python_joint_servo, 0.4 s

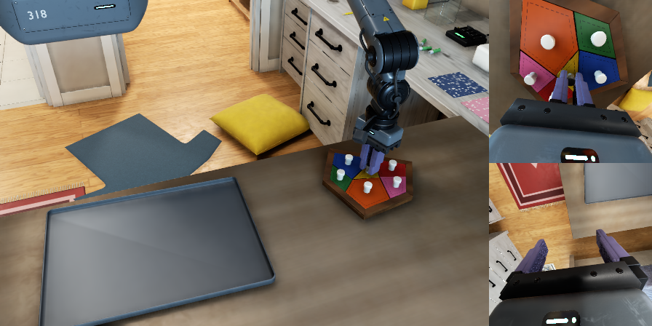R joints 137 -9 144 59 84 60 -119, 589 -253 440, 0 0 -100, 0 100 0, 94. L joints 100 75 -128 84 -63 5 -152, 409 575 36, 0 0 -100, -95 -32 0, 15. Torso joints 705. Base. Camera 1081 21 717, -73 26 -64, 33 94 1
right.servo_j([2.382, -0.160, 2.522, 1.028, 1.466, 1.052, -2.084])
right.gripper.move(0.094)
left.servo_j([1.752, 1.311, -2.228, 1.474, -1.093, 0.088, -2.649])
left.gripper.move(0.015)
torso.move(0.705)
base.move(0.000, 0.000, 0.000)

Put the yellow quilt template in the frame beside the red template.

left.servo_j([1.754, 1.312, -2.227, 1.475, -1.097, 0.088, -2.650])
left.gripper.move(0.032)
